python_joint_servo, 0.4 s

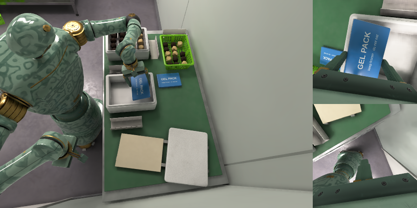R joints 133 64 -96 121 -112 124 -1, 427 -284 160, 0 2 -100, 27 -96 -2, 0. L joints 102 49 -71 124 117 -115 48, 509 178 118, 37 -9 -92, -83 -48 -29, 100. Torso joints 204. Base. Camera 720 -266 921, -8 41 -91, 92 38 9
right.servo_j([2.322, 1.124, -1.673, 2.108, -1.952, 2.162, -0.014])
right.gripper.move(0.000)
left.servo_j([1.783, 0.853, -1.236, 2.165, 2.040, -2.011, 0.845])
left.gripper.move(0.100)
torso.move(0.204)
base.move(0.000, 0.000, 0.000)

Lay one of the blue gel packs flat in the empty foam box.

right.gripper.move(0.001)
left.servo_j([1.658, 0.866, -1.248, 2.193, 1.881, -1.939, 0.810])
left.gripper.move(0.095)
